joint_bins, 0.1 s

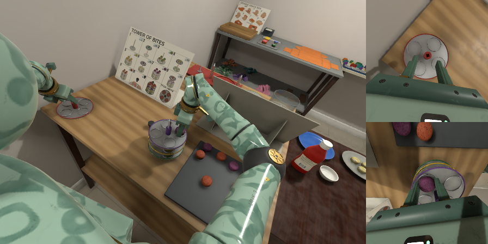R joints 93 25 -79 84 -131 114 106, 551 -100 108, -1 9 -100, -100 -8 1, 39. L joints 82 78 -82 117 78 -77 -98, 513 414 67, 49 13 -86, 24 -97 -1, 46. Torso joints 275. Base. Camera 98 -188 605, 70 13 -70, 34 -93 16

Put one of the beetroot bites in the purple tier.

128 128 128 128 128 128 128 120 128 128 128 128 128 128 128 106 128 128 128 128
